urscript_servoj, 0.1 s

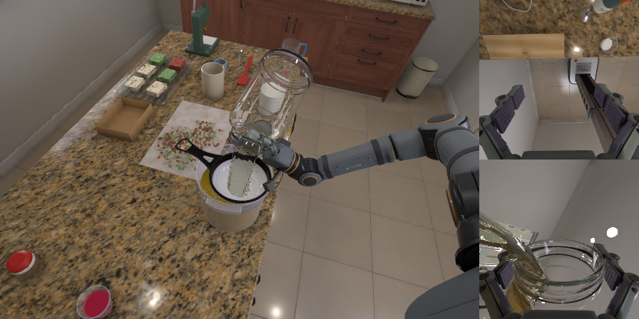R joints -39 66 103 -116 -60 53, 481 -421 340, 88 13 45, -45 45 77, 102. L joints 1 138 116 135 -72 18, 403 335 452, 0 0 -100, 0 -100 0, 106. Torso joints 928. Camera 381 63 835, 12 -63 -76, -96 -27 7
servoj([-0.6855, 1.1529, 1.8015, -2.0248, -1.0496, 0.9323]) # right
rq_move(11) # right
servoj([0.0167, 2.4092, 2.0322, 2.3594, -1.2489, 0.3189]) # left
rq_move(0) # left
set_torso([0.928])

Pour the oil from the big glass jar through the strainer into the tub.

servoj([-0.7534, 1.2641, 1.8132, -1.9654, -1.0517, 0.8107]) # right
rq_move(35) # right
servoj([0.0214, 2.3969, 2.0340, 2.3489, -1.2551, 0.3237]) # left
